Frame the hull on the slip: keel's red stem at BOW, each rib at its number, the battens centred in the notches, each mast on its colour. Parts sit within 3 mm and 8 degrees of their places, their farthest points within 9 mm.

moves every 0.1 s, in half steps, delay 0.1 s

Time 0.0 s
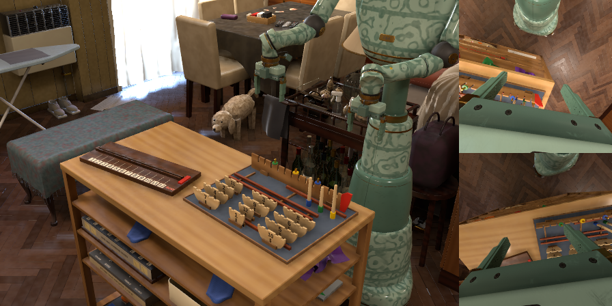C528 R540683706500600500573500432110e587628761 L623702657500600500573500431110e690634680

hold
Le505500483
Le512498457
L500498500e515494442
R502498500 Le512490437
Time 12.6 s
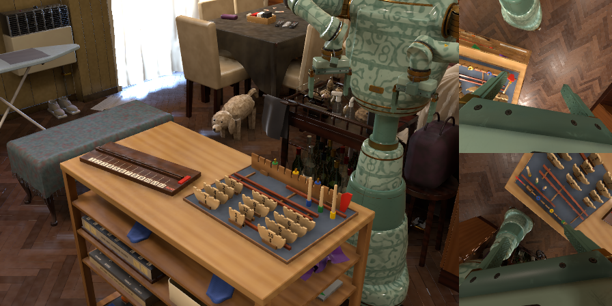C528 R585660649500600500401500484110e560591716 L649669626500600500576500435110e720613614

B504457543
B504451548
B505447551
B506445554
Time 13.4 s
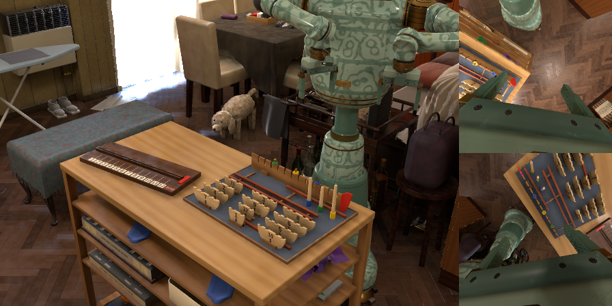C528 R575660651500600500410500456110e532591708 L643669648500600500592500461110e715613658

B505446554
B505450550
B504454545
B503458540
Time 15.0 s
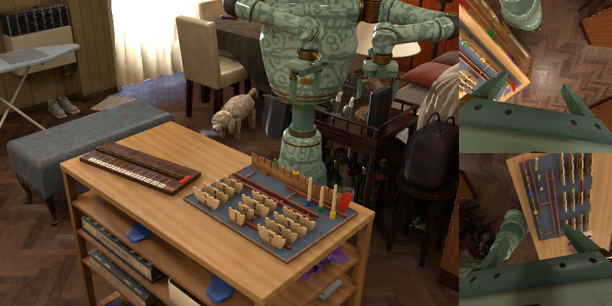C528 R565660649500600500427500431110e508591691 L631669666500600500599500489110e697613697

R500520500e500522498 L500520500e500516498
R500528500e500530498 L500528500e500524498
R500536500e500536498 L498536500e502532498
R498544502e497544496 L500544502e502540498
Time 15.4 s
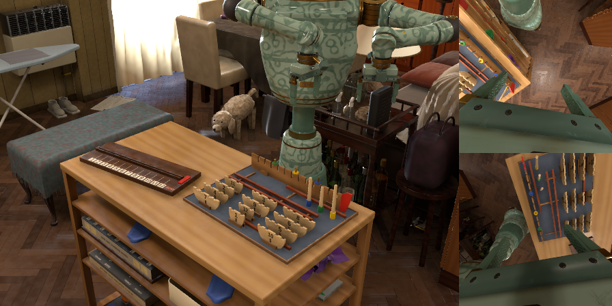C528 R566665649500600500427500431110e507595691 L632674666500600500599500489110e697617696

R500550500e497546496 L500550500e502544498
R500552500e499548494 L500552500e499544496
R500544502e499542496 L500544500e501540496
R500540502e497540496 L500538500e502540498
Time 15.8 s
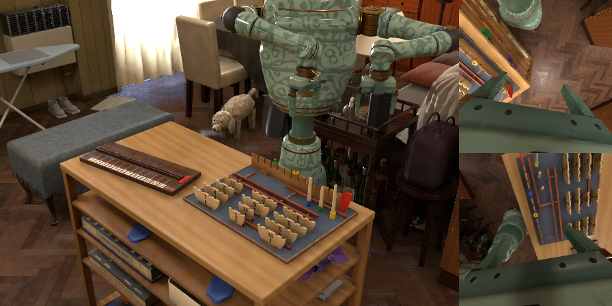C528 R565676649500600500427500431110e507605690 L632685666500600500599500489110e697626696

R500540500e497542494 L500538502e501540496
R500540500e497542494 L500540502e501540496
R500546500e497546494 L500546500e501544496
R500546500e497544494 L500546500e501544496
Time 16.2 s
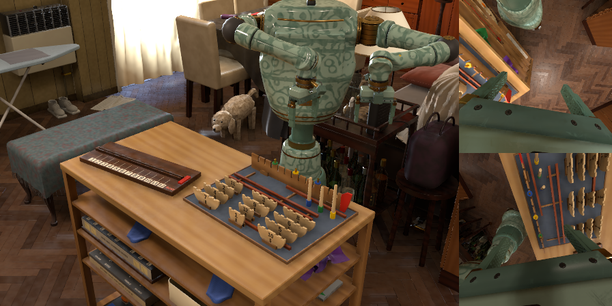C528 R565685649500600500427500431110e506615689 L632694666500600500599500489110e698635695

R500544502e497544493 L500546502e501544496
R500540502e497540494 L500540502e501540496
R498540502e497542493 L500540500e501540494
R498542500e495544493 L500542500e501544494
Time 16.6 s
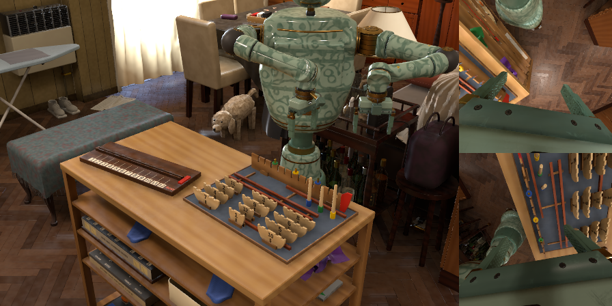C528 R566695649500600500427500431110e506624687 L632704666500600500599500489110e698645694

R500542500e497544493 L498542500e501544494
R500540500502500500500e497540493 L500538502e501540494
R500542502e497542493 L500540502e503540493
R500544502e494544491 L500546502e501544494
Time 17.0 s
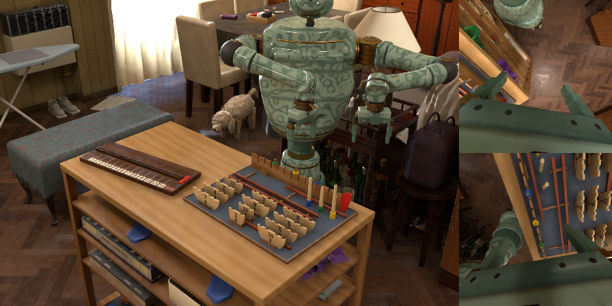C528 R565705649500600501427501431110e505634686 L632714666500600500599500490110e699654693

R500538500e494540491 L500540500502500500500e501542494
R500532500e495534493 L500532500e501534494
R500530502e497532493 L500530502e503532493
R500538502e494538491 L500538502e503538493
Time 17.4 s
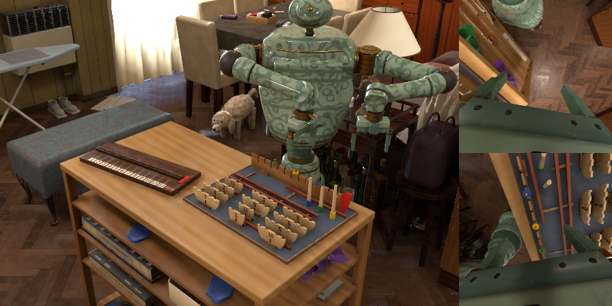C528 R565713649500600501427501431110e504643684 L632722666500600501599500489110e699663691

R500540500e494540491 L500540500e503540493
R500536500e494536491 L498536500e503538493
R500532502e494534491 L498532502e503534493
R500528502498500500500e494532491 L500528502498500500500e503532493
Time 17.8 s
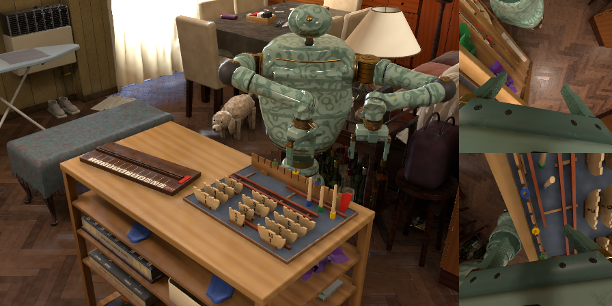C528 R565722649500600501427501431110e502651682 L631731666500600501599500489110e699671690

R498520502e493526493 L500520500e505528495
R498510502e497518494 L500512500
Re500506498 L500502502
hold
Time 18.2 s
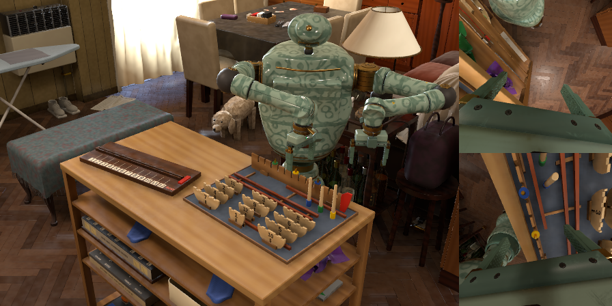C528 R565726649500600500427500431110e501657680 L632736666500600500599500489110e700677689

R500500502
hold
hold
R502516500500500500460
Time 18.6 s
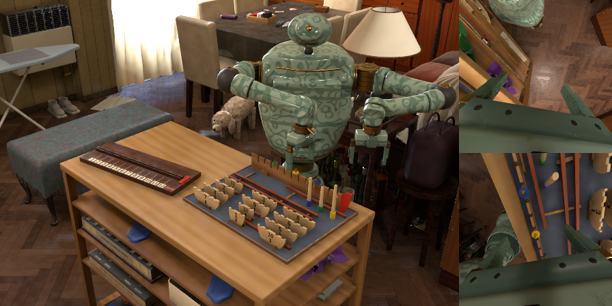C528 R565726649500600500427500431110e501657680 L632735666500600500599500489110e700677689

R504530497500502500460
R505536493500502500460
R505530493500502500463
R502518498
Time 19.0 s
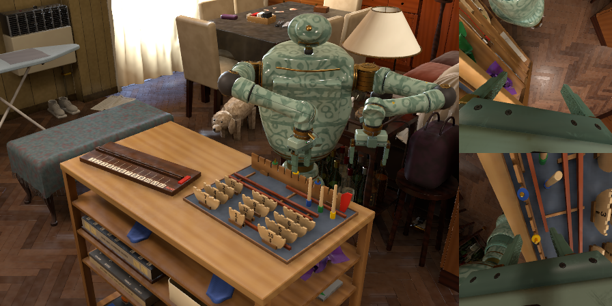C528 R566732649500600500427500432053e502660679 L632735666500600500599500490110e700677689

hold
hold
hold
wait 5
R505514505500498500500
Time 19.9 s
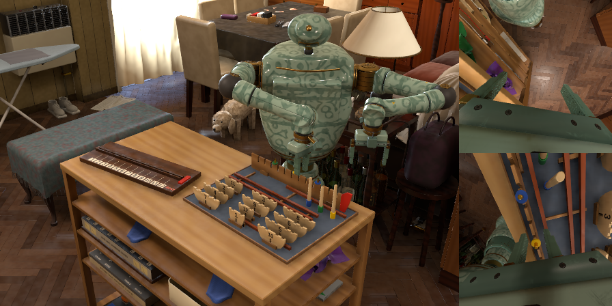C528 R566734648500600500426500432033e503661679 L632735666500600500599500489110e700677689

R507528507500496500493
R507540507
R503546504498498500489
R500542500
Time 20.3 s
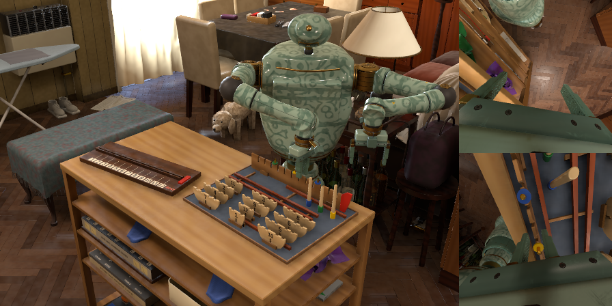C528 R568739649500600501427500431026e504665678 L632735666500600500599500489110e700677689

R500532502
R500516502
hold
R498500500
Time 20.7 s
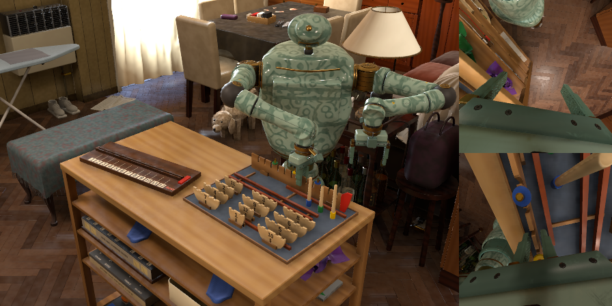C528 R568747649500600500428500431022e505669677 L632735666500600500599500489110e700677689

R498500500500500500478
hold
hold
hold
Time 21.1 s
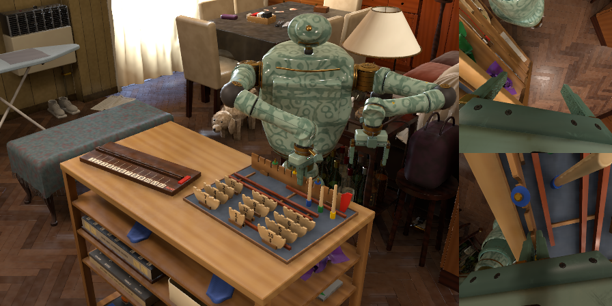C528 R567747649500600500428500431005e505669678 L632735666500600500599500489110e700677689

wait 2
R500482502
R500462502
R500438502
R500418500
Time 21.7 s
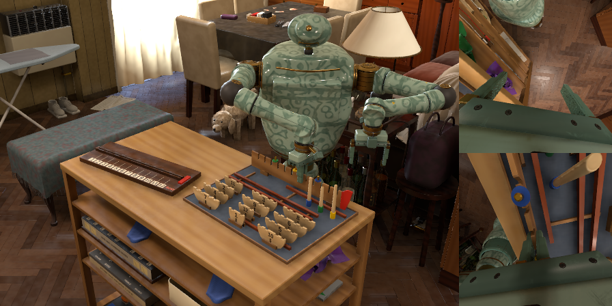C528 R567743649500600500428500431006e504667678 L632736666500600500599500489110e700677689

R500404500
R496398503
R477404508
R454418515500498500500
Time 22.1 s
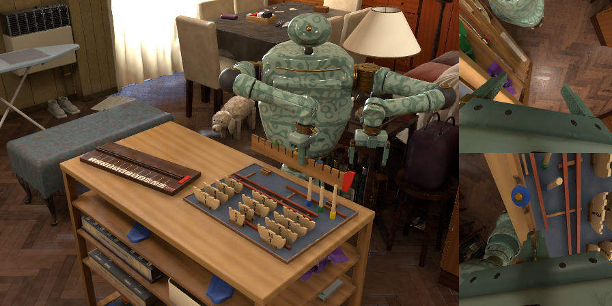C528 R567723649500600500428500431006e503655681 L632736666500600500599500489110e700677689

R427446520502496500500
R407478526
R400498530500498500500
R397506528500496502500
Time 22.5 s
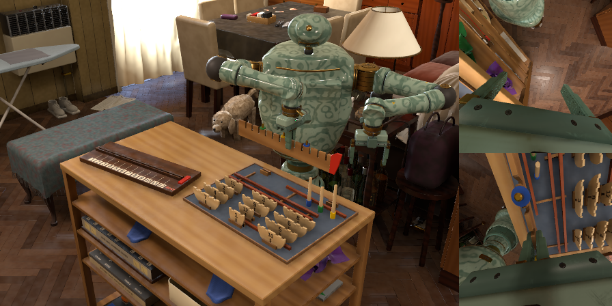C528 R553711653500600500429500429006e489647688 L632736666500600500599500489110e700677689

R397508528502496502500
R398508530502496502500
R398508530500496502500
R398508530500496502500
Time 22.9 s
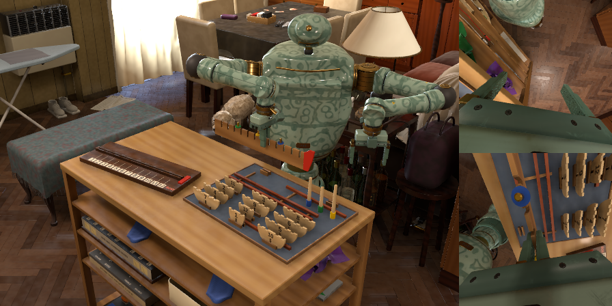C528 R530712660501600500432500427006e470649700 L632736666500600500599500489110e700677689

R400508530500496502500
R397508528
R397508528500496500500
R398508530
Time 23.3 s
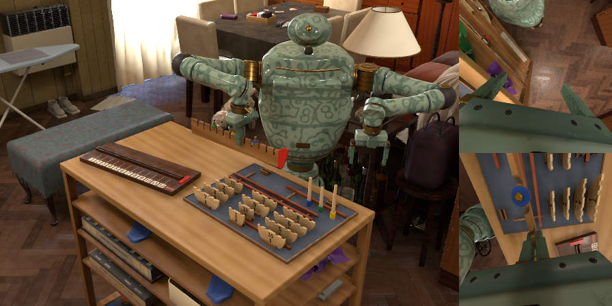C528 R508714666500600499434500425006e456653717 L632735666500600500599500489110e700677689

R398510530500496502500
R397510528
R399508528502496502500
R397508528
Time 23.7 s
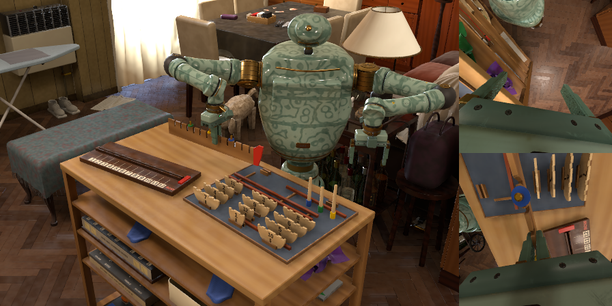C528 R486715672501600499436500423006e447660734 L632735667500600500599500489110e700677689

R396508530500498502500
R398508530500496502500
R399508528
R397508528501496504500
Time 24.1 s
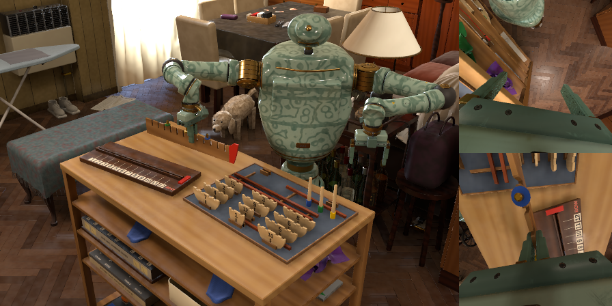C528 R464717679501600499439500421006e443669748 L631735667500600500599500489110e700677689

R397508528501496504500
R396508530
R396510530500498502500
R397512528500496502500
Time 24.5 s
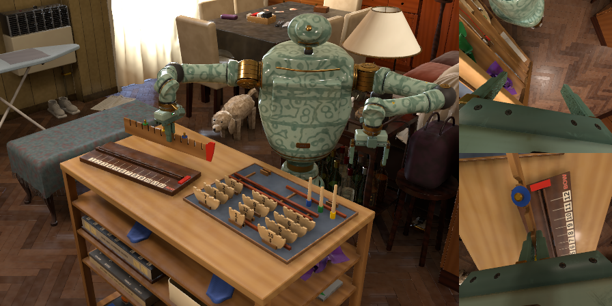C528 R442719685501600499441500419006e443676757 L632735666500600500599500489110e700677689

R401520527502496502500
R407532526503496504500
R430552520501498504500
R458566514
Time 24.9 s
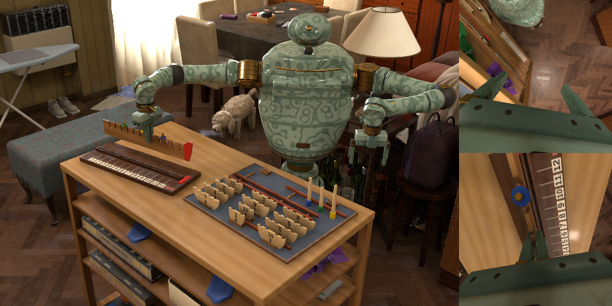C528 R421723691501600500444500417006e443678759 L632735666500600500599500489110e700677689

R479556508
R493538503
R498520500
hold
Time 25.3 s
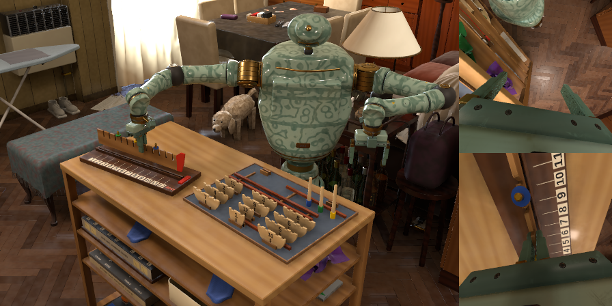C528 R415735692500600500444500417006e443679760 L631735666500600500599500489110e700677689

hold
hold
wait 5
R500510498
R499520496500498500500
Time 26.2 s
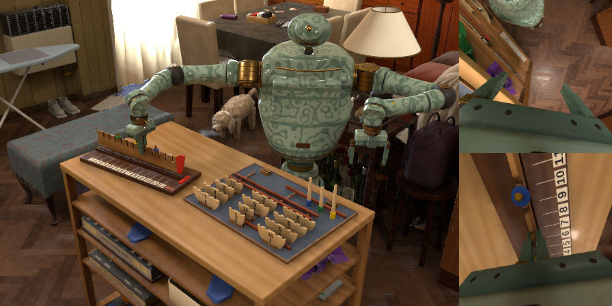C528 R415736692500600500444500417006e443679759 L632735666500600500599500489110e700677689

R500522498
R500518500
hold
hold
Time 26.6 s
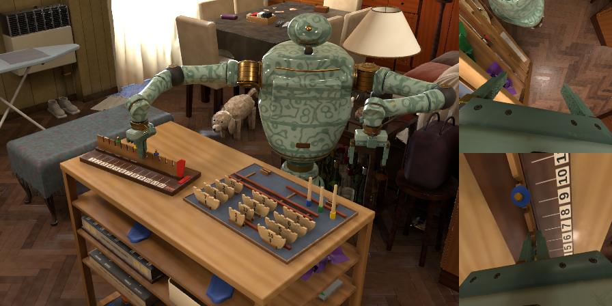C528 R415741692500600500445500417006e443678758 L631735666500600500599500489110e700677689

hold
R500506502
R498514502
R498510502
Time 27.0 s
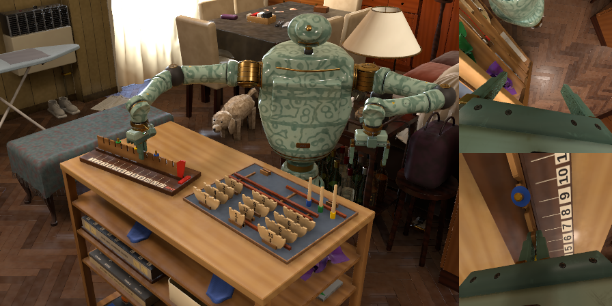C528 R415742692500600500445500417006e443678758 L632735666500600500599500489110e700677689

R500502500
hold
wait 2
R500500500500500500516
hold
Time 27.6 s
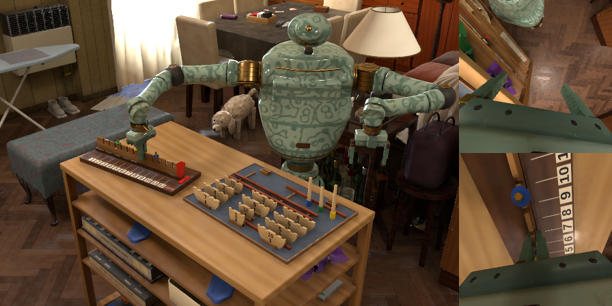C528 R415743692500600500445500417006e443678758 L632735667500600500599500489110e700677689

R500500502
hold
hold
hold
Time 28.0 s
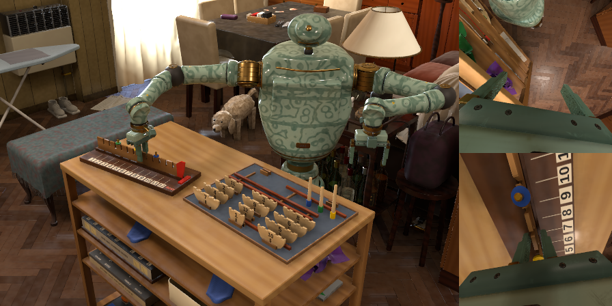C528 R415743692500600500445500417022e443678758 L632735667500600500599500489110e700677689

R500482500
R502464500
R507442495
R515426485
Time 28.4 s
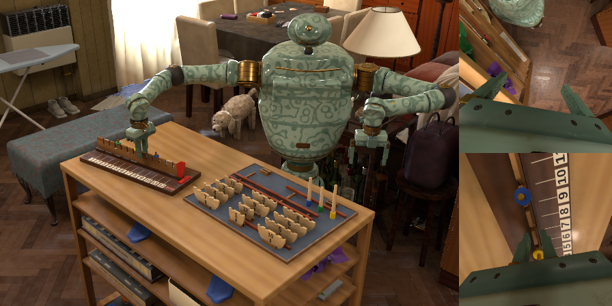C528 R415738692500600500444500417022e443678758 L632735666500600500599500489110e700677689

R538434464498502498500
R558452444497504494500
R570476431497506494500
R573498427497506494500
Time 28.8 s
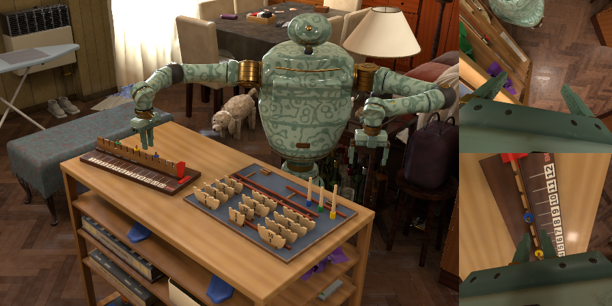C528 R424725682502600498443500418022e443675754 L632735667500600500599500490110e700677689

R575508424495504495500
R575508424495504493500
R577508424495506493500
R575508426493506493500
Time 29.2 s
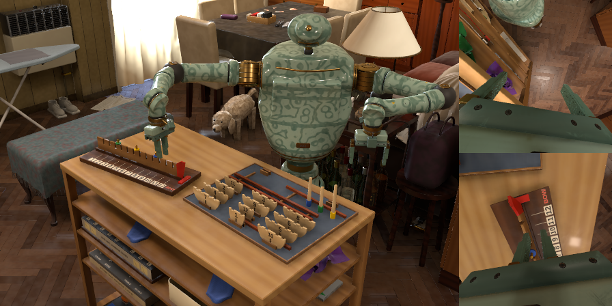C528 R441727665506600495440500420022e444670742 L632735667500600500599500489110e700677689

R575508426493506493500
R575508424493506495500
R575508424495504495500
R573508427495504493500
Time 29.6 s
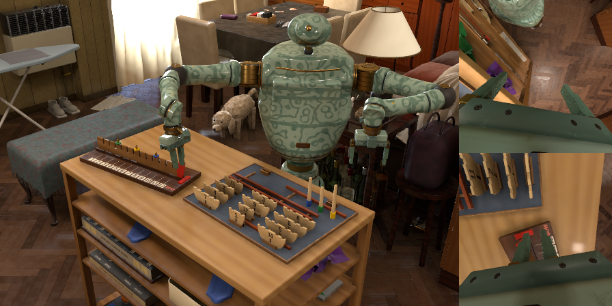C528 R457729649510599491436499423022e448668728 L632735667500600500599500489110e700677689

R575508424493506493500
R575508424493506495500
R575508424495506495500e544498434
R575508424495504493500
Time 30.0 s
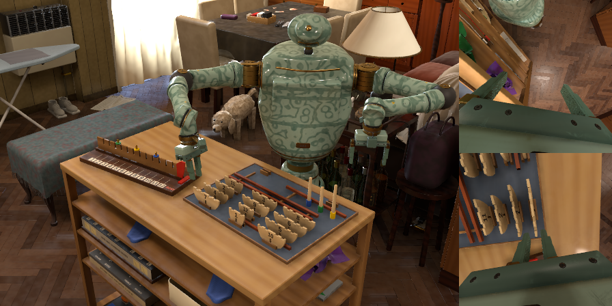C528 R474731632514598487433500425022e455669713 L632735666500600500599500489110e700677689

R573506425493504493500
R573508425493506495500
R573508425493506495500
R575508424493506495500
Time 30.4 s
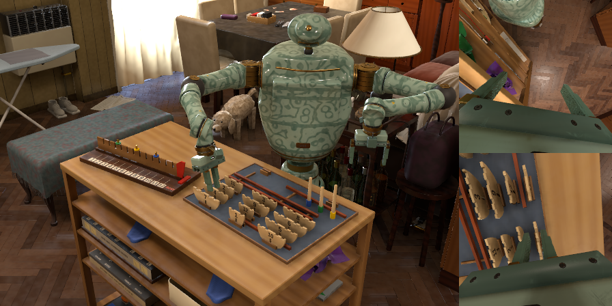C528 R490733615517597483430500428022e467670698 L631735667500600500599500489110e700677689

R566512432495504495500
R554516443495504495500
R534522465
R513526485
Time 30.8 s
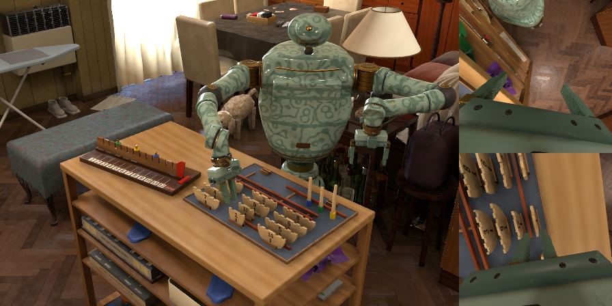C528 R504736602521596480428501430022e483674685 L632736666500600500599500489110e700677689

R501516494
R498506498
hold
hold
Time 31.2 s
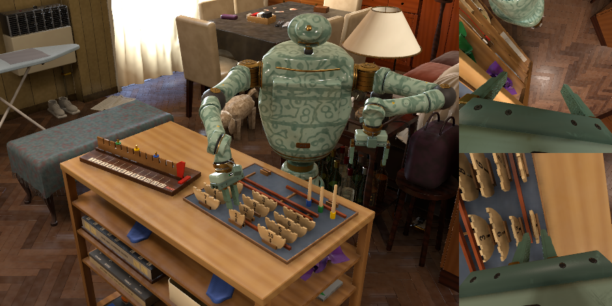C528 R505739600521596479428500430022e487677684 L632735666500600500599500489110e700677689

hold
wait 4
R500510502498500500500
R500524502498500500497
R498534502
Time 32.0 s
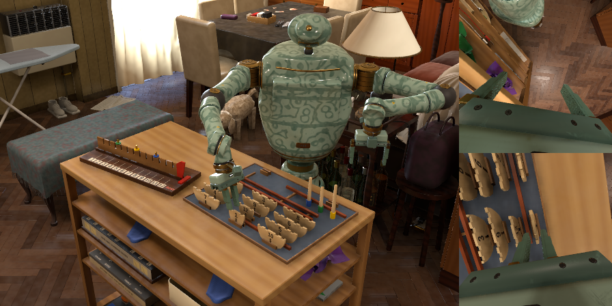C528 R505741600520595478428500430022e486678684 L632735666500600500599500489110e700677689

R498538502500500500497
R500534502
R500526500
R500512500
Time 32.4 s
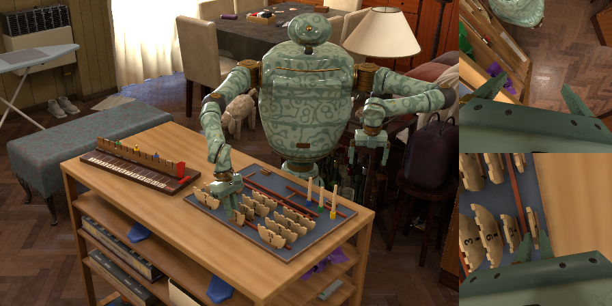C528 R505749601520595478428500430016e487682684 L632735666500600500599500489110e700677689

hold
hold
R500500502500500500484
hold
hold
